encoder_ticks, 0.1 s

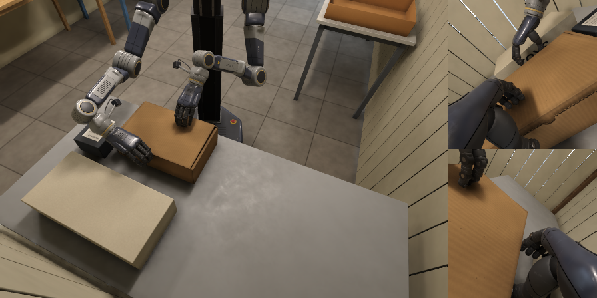R joints 21 63 -16 29 65 -82 -83, 669 -219 872, 11 24 -97, 39 88 26, 59, tips 15 10 125, 21 84 126, 4 84 125, -12 84 121, -27 87 110. L joints 1 35 -50 99 3 -78 32, 498 -71 900, 19 -8 -98, -90 39 -21, 71, tips 15 -3 124, 21 -89 125, 5 -89 125, -12 -87 122, -28 -86 109. Torso joints 551. Base. Camera 1189 62 1642, -59 3 -81, 0 100 4
2286,2767,1871,2375,2792,1112,1107,59,15,10,125,21,84,126,4,84,125,-12,84,121,-27,87,110,2058,2442,1477,3178,2078,1163,2410,71,15,-3,124,21,-89,125,5,-89,125,-12,-87,122,-28,-86,109,551,0,0,2048

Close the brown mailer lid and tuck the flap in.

2286,2768,1871,2375,2792,1112,1107,60,15,11,125,21,84,126,4,84,125,-12,84,122,-27,87,110,2058,2436,1474,3174,2074,1169,2411,70,15,-3,124,21,-89,125,5,-87,125,-12,-87,122,-28,-86,109,551,0,0,2048
